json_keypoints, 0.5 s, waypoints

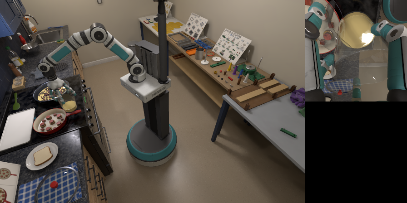R 592 -212 345, 0 7 -100, -30 95 7, 157, tips 0 -83 149, 48 -14 150, 50 71 147, -51 73 146, -49 -14 150. Base. Camera 656 949 1125, -44 -57 -70, -75 66 -7
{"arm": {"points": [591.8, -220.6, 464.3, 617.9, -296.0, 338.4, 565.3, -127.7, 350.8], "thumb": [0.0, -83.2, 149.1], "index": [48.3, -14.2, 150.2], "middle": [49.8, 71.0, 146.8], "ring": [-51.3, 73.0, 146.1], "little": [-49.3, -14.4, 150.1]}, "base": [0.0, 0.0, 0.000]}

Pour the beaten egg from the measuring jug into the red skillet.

{"arm": {"points": [686.2, -237.3, 476.2, 726.9, -324.2, 368.0, 662.0, -178.0, 346.6], "thumb": [0.0, -53.4, 153.3], "index": [38.0, -13.2, 149.0], "middle": [37.7, 50.9, 152.1], "ring": [-38.8, 52.7, 152.3], "little": [-37.4, -12.9, 148.7]}, "base": [-0.2, 0.1, -0.001]}
